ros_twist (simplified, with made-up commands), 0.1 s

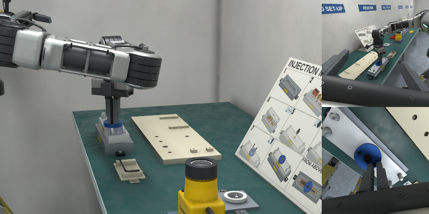R 367 -66 77, -1 0 -100, 66 -75 0, 7. L 253 288 318, 34 -94 -7, -89 -29 -35, 110. Base. Camera -229 -1406 471, 48 85 -24, 87 -49 0

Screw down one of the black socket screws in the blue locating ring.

right_twist: {linear: {x: 0.007, y: -0.001, z: 0.000}, angular: {x: 0.00, y: 0.00, z: 1.35}}
right_gripper: {position: 0.022}
left_twist: {linear: {x: 0.000, y: 0.000, z: 0.000}, angular: {x: 0.00, y: 0.00, z: 0.00}}
left_gripper: {position: 0.110}
cmd_vel: {linear: {x: 0.000, y: 0.000}, angular: {z: 0.00}}
